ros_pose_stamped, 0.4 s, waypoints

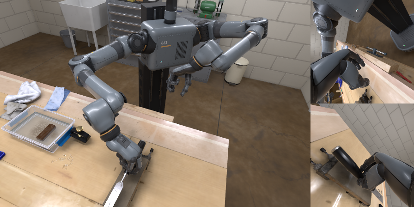R 626 -437 994, 21 -13 -97, 72 69 6, 16, tips 16 28 123, 25 61 125, 6 60 124, -14 43 56. L 401 -129 1076, 34 -37 -87, 89 42 17, 39, tips 17 -19 123, 26 -74 125, 6 -74 124, -13 -40 67. Camera 929 -513 1570, -66 34 -67, 42 91 5
right_pose: {position: {x: 0.6256, y: -0.4368, z: 0.9941}, orientation: {x: 0.393, y: 0.911, z: -0.019, w: 0.126}}
right_gripper: {position: 0.0156}
right_thumb: {thumb_x: 0.0157, thumb_y: 0.0284, thumb_z: 0.1232}
right_index: {index_x: 0.0248, index_y: 0.0612, index_z: 0.1251}
right_middle: {middle_x: 0.0056, middle_y: 0.0598, middle_z: 0.1245}
right_ring: {ring_x: -0.0136, ring_y: 0.0431, ring_z: 0.0559}
left_pose: {position: {x: 0.4015, y: -0.1288, z: 1.0757}, orientation: {x: 0.535, y: 0.805, z: -0.062, w: 0.251}}
left_gripper: {position: 0.0393}
left_thumb: {thumb_x: 0.0166, thumb_y: -0.0186, thumb_z: 0.1234}
left_index: {index_x: 0.0260, index_y: -0.0743, index_z: 0.1247}
left_middle: {middle_x: 0.0056, middle_y: -0.0744, middle_z: 0.1241}
left_ring: {ring_x: -0.0131, ring_y: -0.0402, ring_z: 0.0667}

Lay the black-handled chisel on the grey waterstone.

right_pose: {position: {x: 0.6328, y: -0.4399, z: 0.9838}, orientation: {x: 0.394, y: 0.910, z: -0.019, w: 0.130}}
right_gripper: {position: 0.0008}
right_thumb: {thumb_x: 0.0195, thumb_y: 0.0545, thumb_z: 0.1141}
right_index: {index_x: 0.0238, index_y: 0.0461, index_z: 0.1198}
right_middle: {middle_x: 0.0056, middle_y: 0.0479, middle_z: 0.1186}
right_ring: {ring_x: -0.0135, ring_y: 0.0431, ring_z: 0.0558}
left_pose: {position: {x: 0.4004, y: -0.1289, z: 1.0759}, orientation: {x: 0.535, y: 0.804, z: -0.062, w: 0.251}}
left_thumb: {thumb_x: 0.0166, thumb_y: -0.0185, thumb_z: 0.1232}
left_index: {index_x: 0.0260, index_y: -0.0749, index_z: 0.1247}
left_ring: {ring_x: -0.0131, ring_y: -0.0402, ring_z: 0.0668}
